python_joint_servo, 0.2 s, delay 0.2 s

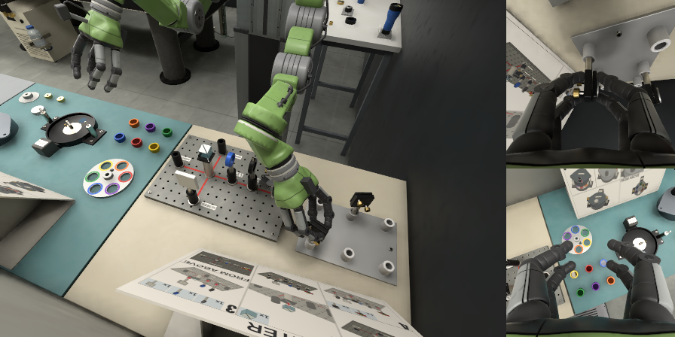R joints -7 -30 92 71 125 121 -115, 558 -197 241, 59 -16 -79, -26 -97 0, 50, tips 18 -33 147, 18 33 147, -18 33 147, -18 -33 147. L joints 7 17 40 53 107 113 115, 625 415 94, 16 62 -77, -97 24 0, 13, tips 19 14 146, 18 -15 146, -18 -15 146, -18 15 146. Torso joints 719. Base. Camera 889 378 586, -56 -24 -79, -41 91 1
right.servo_j([-0.123, -0.516, 1.612, 1.241, 2.185, 2.108, -2.015])
right.gripper.move(0.050)
right.move_thumb(0.018, -0.033, 0.147)
right.move_index(0.018, 0.033, 0.147)
right.move_middle(-0.018, 0.033, 0.147)
right.move_ring(-0.018, -0.033, 0.147)
left.servo_j([0.121, 0.288, 0.699, 0.922, 1.859, 1.965, 2.009])
left.gripper.move(0.013)
left.move_thumb(0.019, 0.014, 0.146)
left.move_index(0.018, -0.015, 0.146)
left.move_middle(-0.018, -0.015, 0.146)
left.move_ring(-0.018, 0.015, 0.146)
torso.move(0.719)
base.move(0.000, 0.000, 0.000)

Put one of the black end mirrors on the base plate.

right.servo_j([-0.122, -0.517, 1.612, 1.243, 2.186, 2.108, -2.015])
right.gripper.move(0.051)
right.move_thumb(0.018, -0.034, 0.146)
right.move_middle(-0.018, 0.034, 0.147)
left.servo_j([0.120, 0.292, 0.745, 0.924, 1.826, 2.025, 1.948])
left.gripper.move(0.001)
left.move_thumb(0.018, 0.005, 0.142)
left.move_index(0.018, 0.000, 0.140)
left.move_middle(-0.018, -0.002, 0.140)
left.move_ring(-0.018, 0.002, 0.140)
